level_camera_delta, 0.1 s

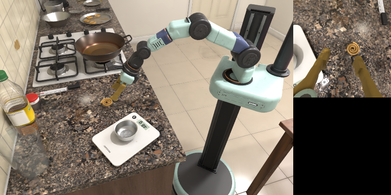R -131 576 691, -53 85 -3, -4 1 100, 57. Camera 1593, 0 66 75, 100 0 0

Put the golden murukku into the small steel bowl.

R466509534501507510512
